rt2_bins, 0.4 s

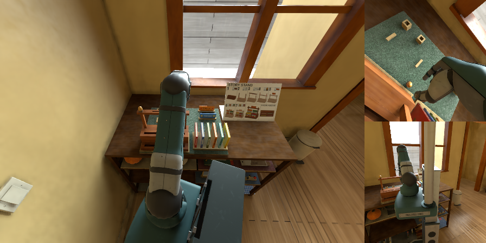R 207 -562 168, -18 46 -87, 29 -82 -50, 22, tips 15 21 125, 15 72 125, 6 44 74. Base. Head -70 47. Camera -33 97 843, 23 -64 -73, -94 -34 0

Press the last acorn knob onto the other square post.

0 124 133 71 129 128 126 198 128 128 128 128 128 128 128 128 128 128 128 128 128 128
